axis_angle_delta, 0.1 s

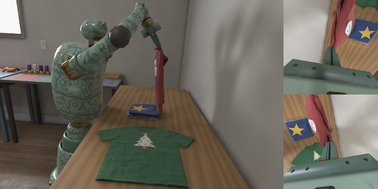R 524 -72 463, 52 6 -85, 86 -1 52, 3. L 518 70 464, 53 -1 -85, -85 1 -53, 3. Base. Camera 498 -1152 501, -5 95 -30, 100 7 5

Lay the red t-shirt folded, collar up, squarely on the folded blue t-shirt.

right position: 0.8 -0.1 -0.1; rotation: -0.14 0.99 0.00 0.7; gripper: 0.1
left position: 0.7 -0.2 0.1; rotation: -0.14 0.99 0.00 0.7; gripper: 0.1
base: 0.0 0.0 0.0
